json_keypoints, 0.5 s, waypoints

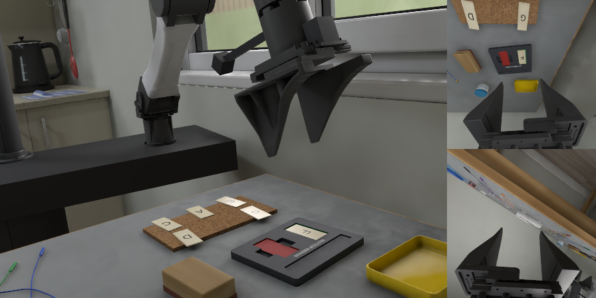R 349 -310 73, 93 3 -37, -21 87 -45, 75. L 557 327 124, 31 8 -95, -30 95 -1, 75. Camera 1007 50 249, -90 38 -24, 41 91 -9
{"right": {"points": [237.1, -313.7, 117.0, 358.5, -351.2, 94.4, 338.9, -268.5, 51.9]}, "left": {"points": [519.2, 317.0, 237.7, 542.4, 372.4, 123.5, 571.1, 281.9, 124.9]}}

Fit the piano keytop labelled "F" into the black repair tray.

{"done": true}
